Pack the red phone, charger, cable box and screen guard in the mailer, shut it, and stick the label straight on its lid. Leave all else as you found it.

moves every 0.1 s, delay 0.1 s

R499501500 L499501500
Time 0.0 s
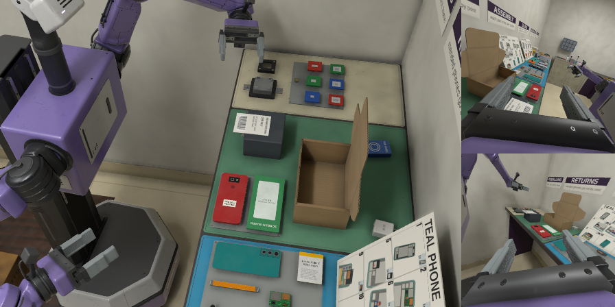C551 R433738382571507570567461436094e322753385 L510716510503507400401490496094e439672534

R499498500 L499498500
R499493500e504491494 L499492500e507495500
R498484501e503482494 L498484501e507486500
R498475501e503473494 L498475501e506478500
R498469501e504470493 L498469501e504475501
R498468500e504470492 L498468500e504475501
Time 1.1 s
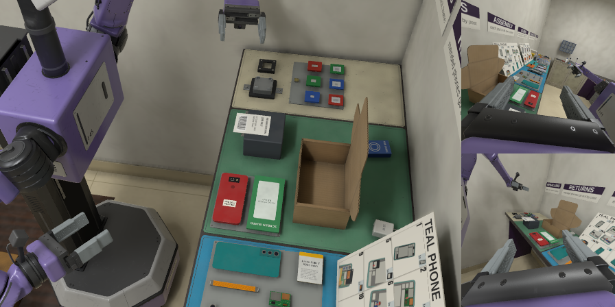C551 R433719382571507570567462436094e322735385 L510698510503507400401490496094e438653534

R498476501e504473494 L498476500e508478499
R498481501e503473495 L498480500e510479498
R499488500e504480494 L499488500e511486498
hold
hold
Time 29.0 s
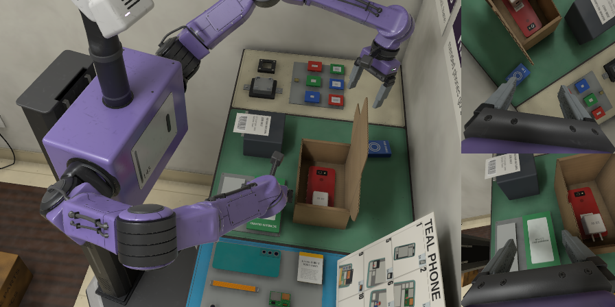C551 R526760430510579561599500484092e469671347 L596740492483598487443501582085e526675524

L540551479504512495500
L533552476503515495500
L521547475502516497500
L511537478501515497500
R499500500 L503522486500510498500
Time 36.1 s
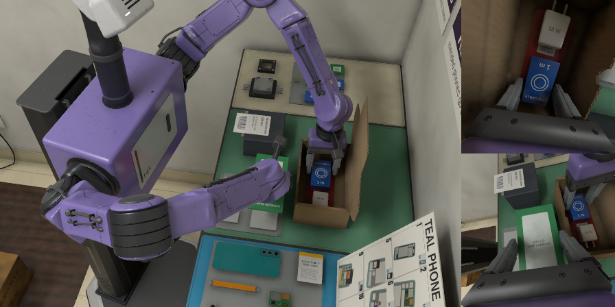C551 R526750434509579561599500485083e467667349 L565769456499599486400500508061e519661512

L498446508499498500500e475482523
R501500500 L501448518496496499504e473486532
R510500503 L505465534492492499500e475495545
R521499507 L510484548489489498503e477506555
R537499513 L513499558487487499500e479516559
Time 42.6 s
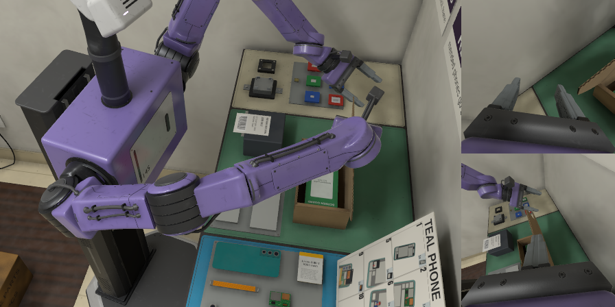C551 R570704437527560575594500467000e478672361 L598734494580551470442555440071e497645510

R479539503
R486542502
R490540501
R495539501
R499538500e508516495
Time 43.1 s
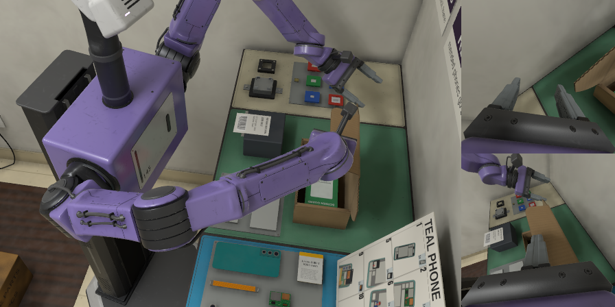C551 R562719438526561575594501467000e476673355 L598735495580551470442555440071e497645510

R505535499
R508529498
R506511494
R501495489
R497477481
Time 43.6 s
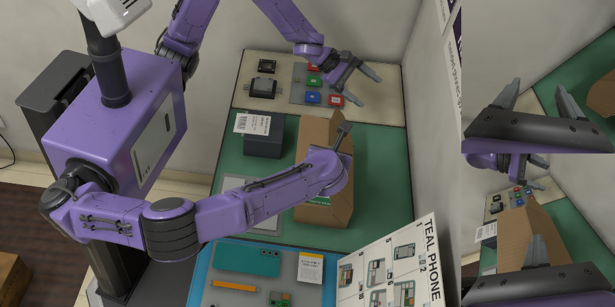C551 R563728437525561575595501467000e478678354 L598735495580551470442555440071e497645510

R492466475499501499510
R491461469498503498508
R492467463497505496520
R502485455494511494500e473484483
R512505447491516491514e474487484
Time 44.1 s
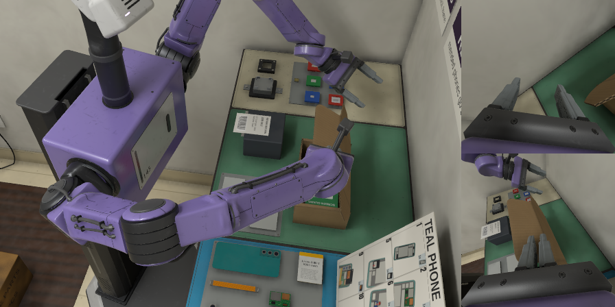C551 R560715423532563571592496462020e468670347 L598735495580551469442555440071e497645510

R518519441489520489500
R520523439489521488515
R519522438489521487500
R519522439488521487515
R519522440488522487500
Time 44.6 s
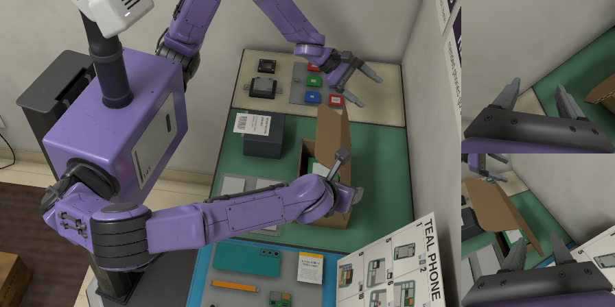C551 R568723400559564549577475441062e459664344 L598735494580551470442555440071e497645510

R520523443488522487508
R522523458488523487500
R523521474488522487500
R522516495489519489500
R518511507491515491500
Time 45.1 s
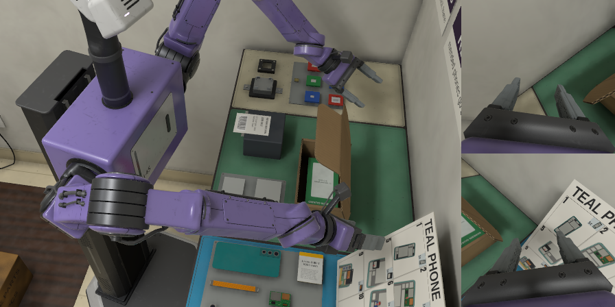C551 R577733381581556517548452426072e464655364 L598735494580551470442555440071e497645510

R511506510
R505503506497505497500
hold
hold
hold
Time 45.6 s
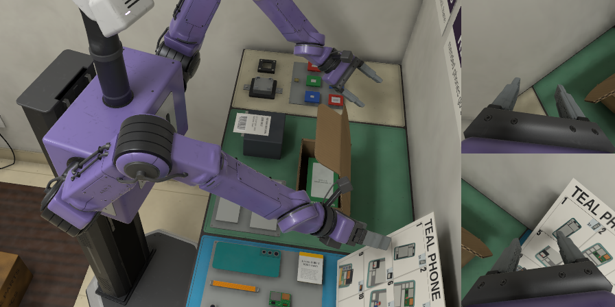C551 R580735383586551504536445425072e468654379 L598735494580551470442555440071e497645510

hold
hold
R500500501
hold
hold
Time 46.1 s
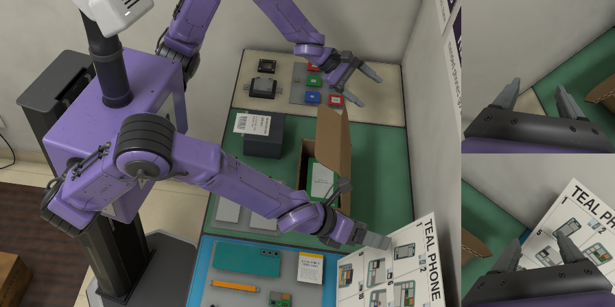C551 R580735383586551504536445425072e468654379 L598735495580551470442555440071e497645510

hold
hold
R496492508499495500490
R491483516498489500471
R484470528496480500500
R478461537495474500481
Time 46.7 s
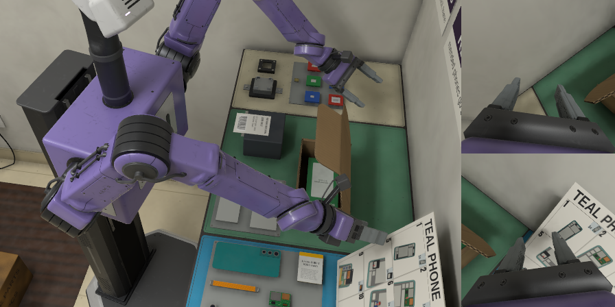C551 R579732387585551509542443429043e464652373 L598735495580551470442555440071e497645510

R475455542494470500500
R473453544494469500485
R472455546494468500500
R470460548494467500491e491526448
R468470550493467500500e500530456
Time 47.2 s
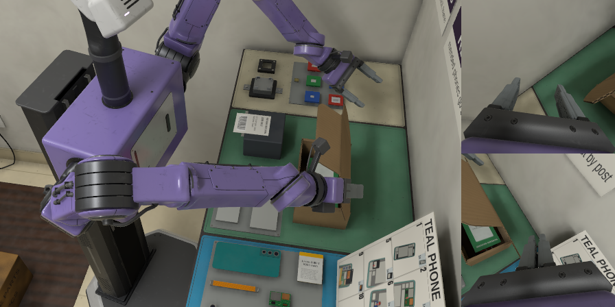C551 R568714405574554539567438458000e454655351 L598735495580551470442555440071e497645510

R465480552493467499500e508530467
R463492555494467500500e514527480
R462501557494467500500e519524490
R465508554495470500500e522522497
R471512546495474500500
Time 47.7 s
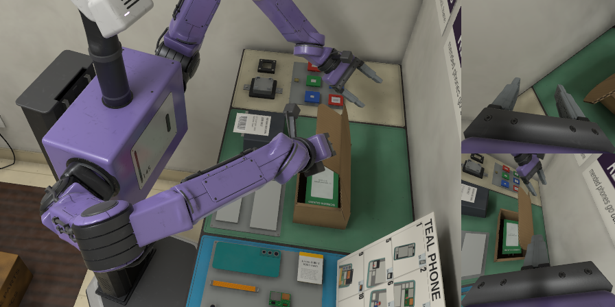C551 R553708427550559564577436500000e459666343 L598735494580551470442555440071e497645510

R485515530497482500500
R498517515
R505518504
R505519500
R503522499
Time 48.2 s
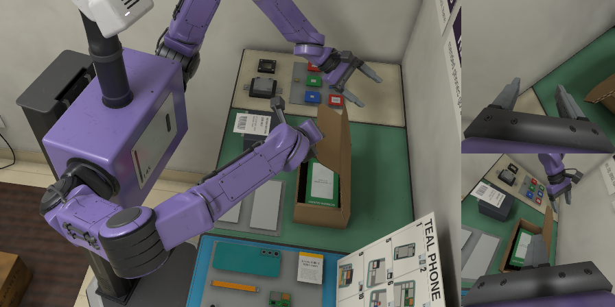C551 R549714437536561570575436517000e466671344 L598735495580551470442555440071e497645510

R503526499
R507530499
R512530498
R518529497
R520527497e516521502
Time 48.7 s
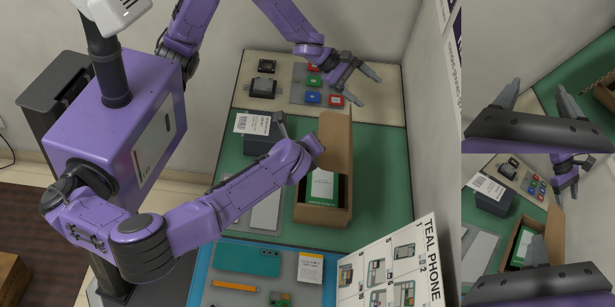C551 R552726437536561571575436517000e470676344 L598735494580551470442555440071e497645510

R521523497e516521503
R520518497e514518504
R518513497500500500500
R514510498
R502501500
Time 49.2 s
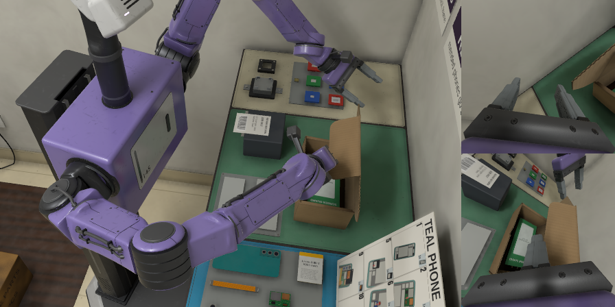C551 R559734436536561571575436517000e476684345 L598735494580551470442555440071e497645510

R488490502
R475478501
R468471498
R467467488
R471467478500502500512
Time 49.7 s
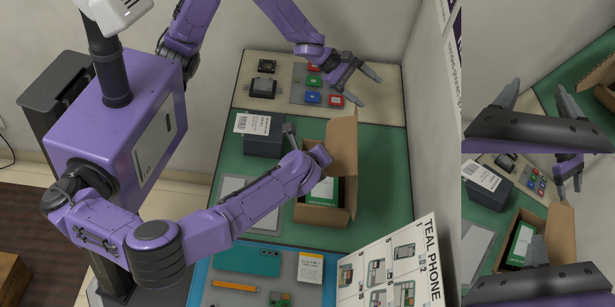C551 R552727436536561570575436517000e469677342 L598735495580551470442555440071e497645510

R485476463502509501500
R500489452504518501514e465488480
R514502445506525501500e469489486
R522511443506529500514e475486494
R526515442506531500500
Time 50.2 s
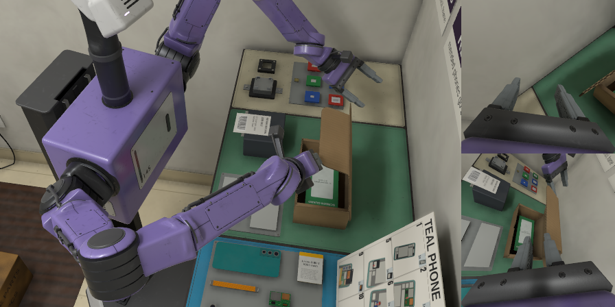C551 R550721418550558564577436498038e455671335 L598735494580551470442555440071e497645510

R528517442506532500514
R527517442507532500500
R527517441507532500512
R527517443506532500500
R528517448506532501506
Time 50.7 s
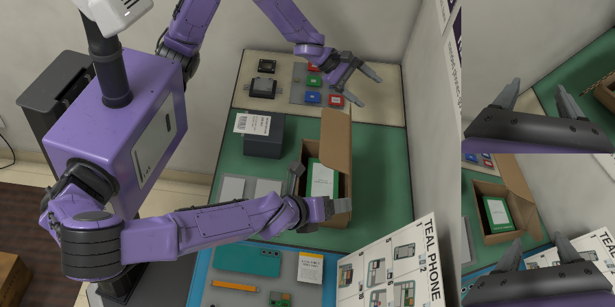C551 R561728393575553541567439457066e452660343 L598735495580551470442555440071e497645510

R529516465506532500500
R529514483505531500500
R525511500504526500500
R520508509503519500500
R511505510502511499500
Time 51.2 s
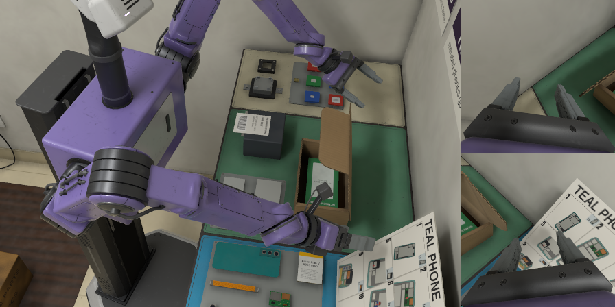C551 R573735382585551510542444428072e463652371 L598735495580551470442555440071e497645510

hold
hold
hold
hold
R504500501499501501500 L493501501e497498494
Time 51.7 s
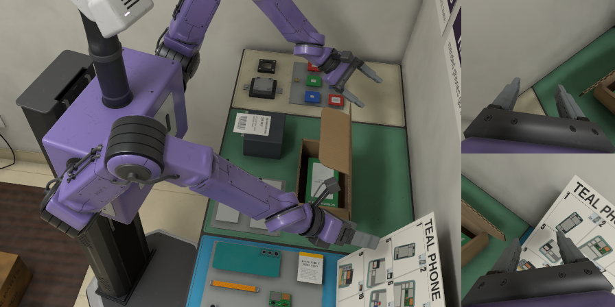C551 R575736384586550505536445425072e465652376 L598735494580551470442555440071e497645510

R506499501 L487502501e495496487
R505499505 L484502496e494495482
R500500510500500501500 L487501490e495497482
R495502515 L488502487500501500500e495497479
R491503516e496496518 L486503488e494498476
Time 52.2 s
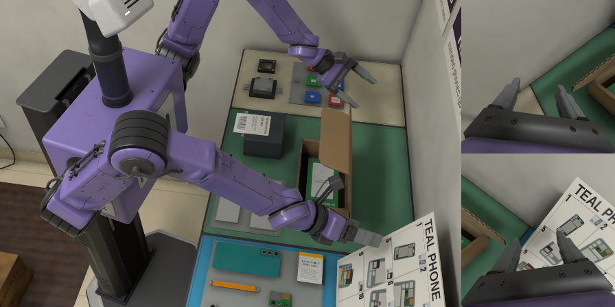C551 R576736387585552504537445425072e466652381 L593735492580551470442555440071e495643503

R486503515500498500500e494495512 L482504491500502500500e494498475
R483504517500496500500e493494503 L479504491500504500500e493498479
R481504524501490500500e493496483 L475504484500511501503e494498491
R483504529501483501500e495501465 L475504477499517501500e496499498
R488503529501477501500e497509443 L479503476500523501500e502501499
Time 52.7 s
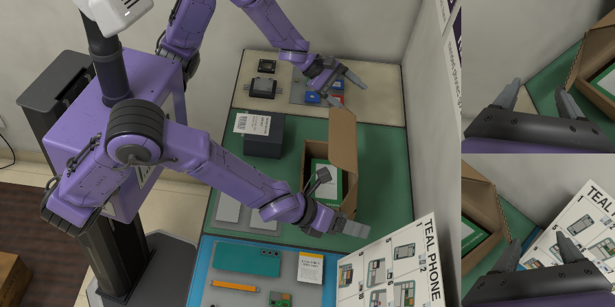C551 R570737393585552509542444428071e463651379 L585737488578552464438556445071e492642496

R493501528501473502500 L485502476500526501500e509504494
R499499524501472502500 L492500477501528502500e514506497
R502499521500472502500 L496499477501528502500e517507504
R505499518500472501500 L498499479501528502500e519508510
R505499518500472501500 L499500481501528501500e521509511
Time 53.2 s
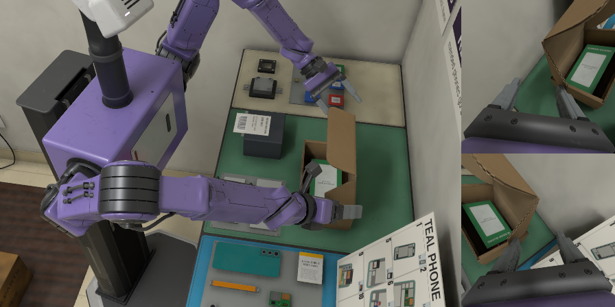C551 R568738405573555540568446450071e465665349 L580738478557554438420554474072e497644496

R506499516500472501500 L499500482501528501500e523511509
R506499515500472501500 L499500481501528501500e523512508
R504500516500472501500 L498500481501528501500e523513506
R502500518500472501493 L497501482501528501493e522515505
R499502519500472501500 L494502484501528501500e522516504
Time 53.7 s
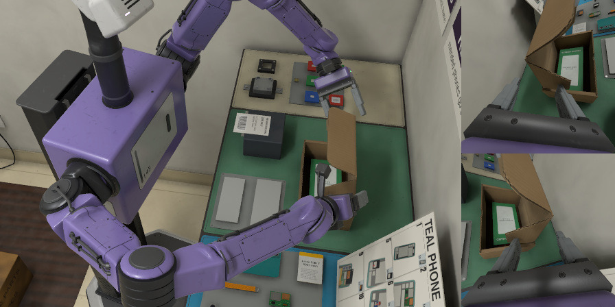C551 R571738411550557565583447483072e472693336 L580738470526556421416553510070e507649499

R497503519500472500485 L492503486501527500490e521516503
R494504517499473498500 L490504487501526497500e517513502
R491504515498475494494 L488504489500524494495e512509500
R484507512496479490500 L482507494500521489500
R477511509495483486490 L476510500499517485490
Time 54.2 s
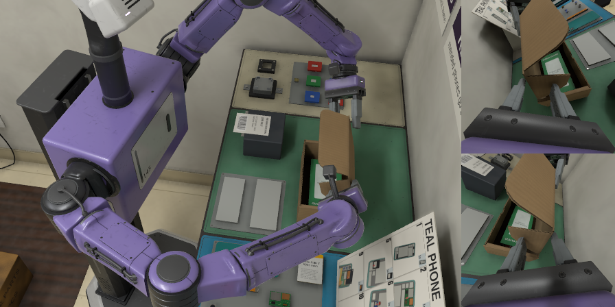C551 R569739418523557579581444517050e479704342 L576739465496557418428556542050e514654500

R474511503495487485500 L476511506499513484500
R477510498496490486500 L480509510499509486500
R485505496498494491500 L489505509499506491500
hold
hold
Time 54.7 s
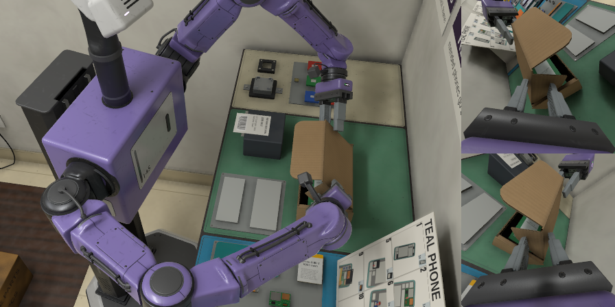C551 R560743418521558579565432533040e475706336 L568743467494557418449568552040e512653501

hold
L499500500
R499499499
R499493492500499500500
R499484485500500501490 L500500499
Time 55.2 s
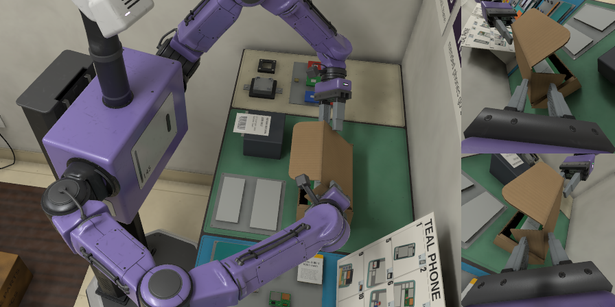C551 R560743418520558579565432533040e474705336 L568743468494557418449569552040e512653501

R495472485504504504500
R490465491508509509485
R485462505512514514500 L500499500
R483464515515518517492e484487488
R482469525517520519500 L501500499
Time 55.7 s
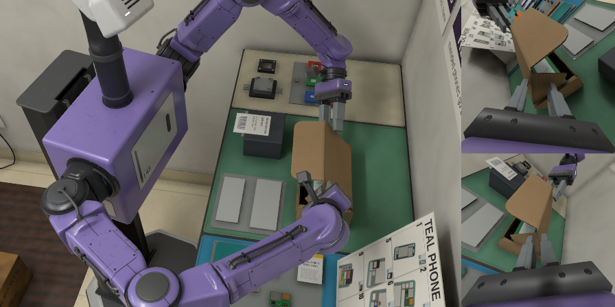C551 R557731415523553582575437519005e469699332 L568743467494557418449569552040e512653501

R483476529517521520495 L500500499500499500500
R485484532517521520500 L501500499
R488493534517521519500
R490502537517521519500
R491508539517521519500
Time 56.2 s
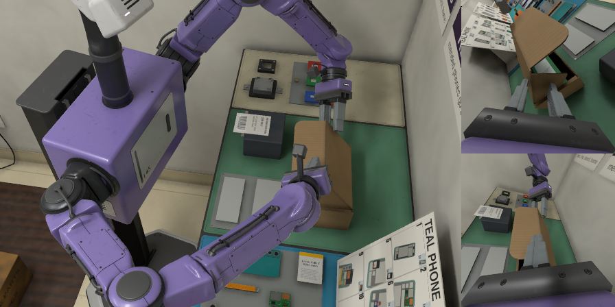C551 R550723428536540584590462479000e465693330 L568743467495557418448569551040e512653501

R492512540517521519500 L501500499
R492513538516520518500
R494512531514517515500
R496510523510513512500 L500501499500500499496
R498515513506508507500 L497502500500501498500
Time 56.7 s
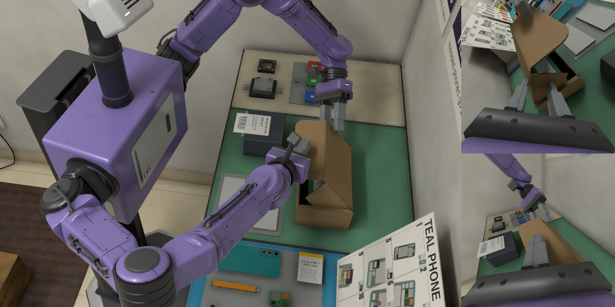C551 R547728444550532580586495449000e470686337 L569743467495557418448569551039e512653501

R499522506 L494503500500502497496
R502531501 L492504501500503497500
R507534498 L491505501500503497496e499499495
R513534497 L491505501500503497500e499499495
R516533496 L491507501500502497496
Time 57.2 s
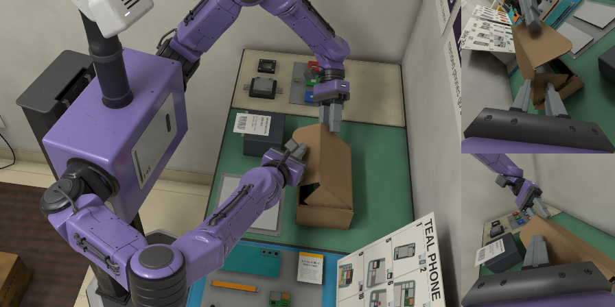C551 R548738446552532579583501445000e474695338 L567744467495557418453571552030e512653500

R510529497 L492507502500502497500
R502525499 L493506502
R498517500 L496504501
hold
R502504499
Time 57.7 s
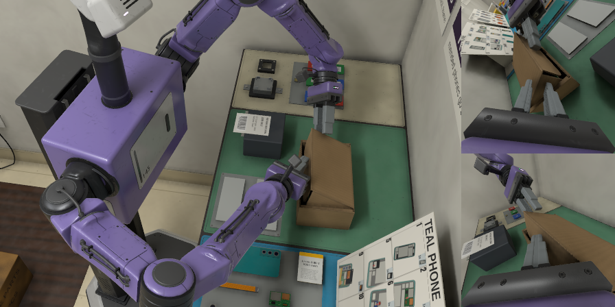C551 R549749446552531579583500445000e475704338 L563746468495557418456572553026e511653500

R503502499
hold
hold
hold
R497493499497499502500
R492484498495497503500 L500501499500499500500
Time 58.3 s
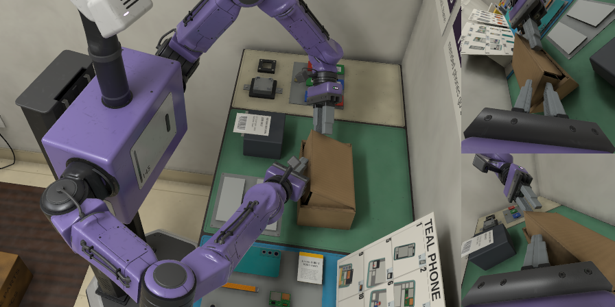C551 R549749446552531579583500445000e475703338 L563747468495557418456572553026e512653500

R490472498493496504500 L499501499
R490464499492496505500 L497501500
R497460500491498506500 L497501500500499500500
R506461500490499506500 L497502499500498500500
R519471499489500506500e497455531
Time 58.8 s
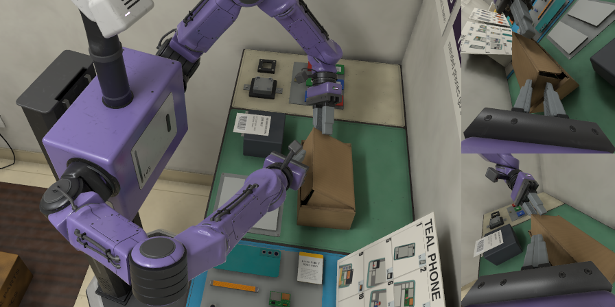C551 R547736445546543577586501448000e472679344 L563747467496557418455573552027e511652500

R530483498489500506500 L497502499
R534500497490500506500 L498502499501499500500
R533513496493500505500 L498502499
R524521497496500503500 L498502499
R515524498 L498501499500499500500
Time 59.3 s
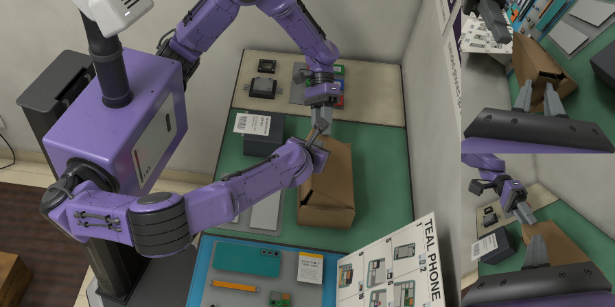C551 R559733445542557571586501449000e476674355 L563747468498557418454572551027e510652500

R504524499 L500498500
R495523500 L502494501500499500503
R490523500 L505490503
R489524501 L507488505500500500503
R490525500 L508488506
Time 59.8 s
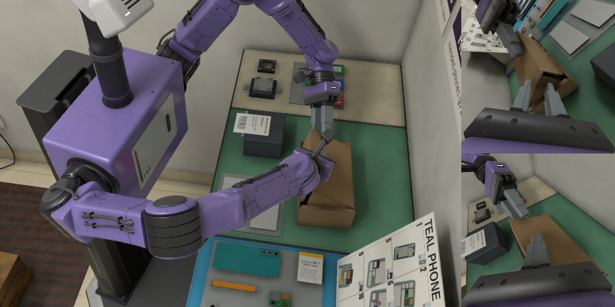C551 R559743445542558570586501448000e479679355 L563745468499557418454572551033e509651501

R493524500 L508488506
R495521500 L508488505
R496518500 L507488505500500500503
R497516500 L507489504e498498499
R498514500 L506490504
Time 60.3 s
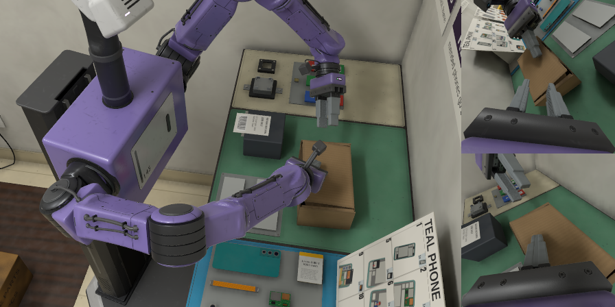C551 R557752445542558570586501448000e481683354 L567740471499557418453572551036e508650503

R499510500 L505494503
hold
hold
hold
hold
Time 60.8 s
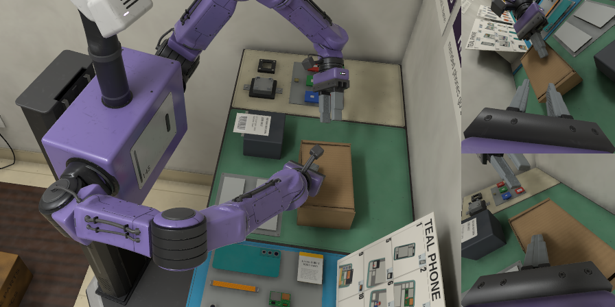C551 R556755445542557570586500448000e481684353 L568738472499557418454572551036e508650502

hold
hold
L501500499
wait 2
R500493500
R500482500
R501472501
R500470501
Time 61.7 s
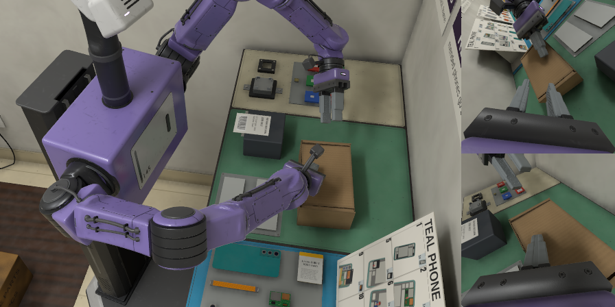C551 R557751445542558570586501449000e480681354 L568738471499557418453572551036e508650502

R500479500
R500489500
hold
hold
hold
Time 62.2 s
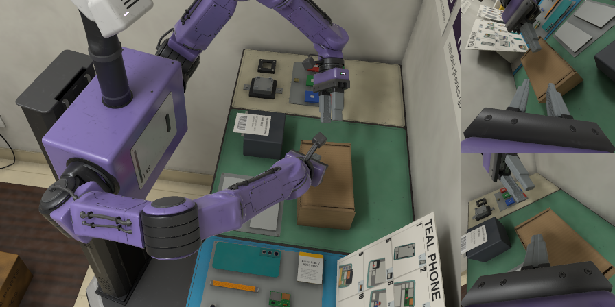C551 R557745445542558570586501448000e478677354 L568738471499557418453572551036e508650502

hold
hold
R499500499
R499500498
hold
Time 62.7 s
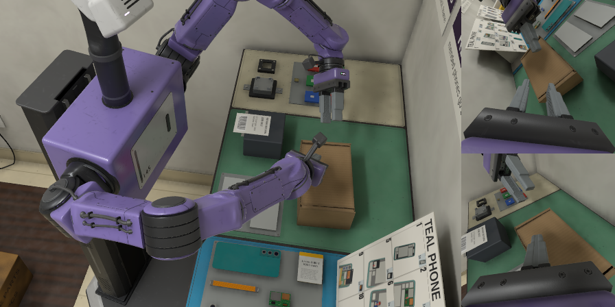C551 R556745445542558570586501449000e478677354 L568738471499557418453572551036e508650502

hold
R500500500
hold
hold
B496500504
L500500500 B485500515
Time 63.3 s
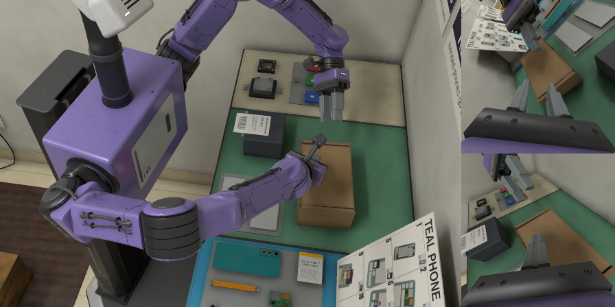C551 R556745445541558570586501449000e478677354 L568739472499557418453572551036e508650503

B474499527
L496498504 B471499529
B481500518
L499499500
hold
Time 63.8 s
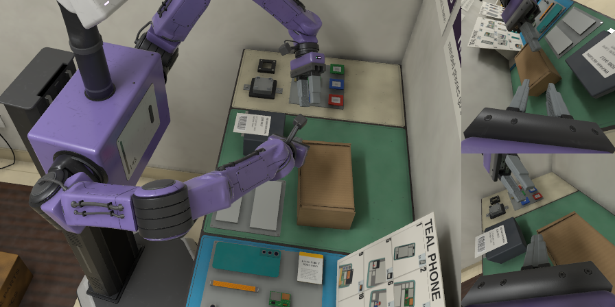C551 R545744458537558572589499455000e475677361 L555737487505556418451573547036e495650512

L508504493
hold
hold
hold
hold
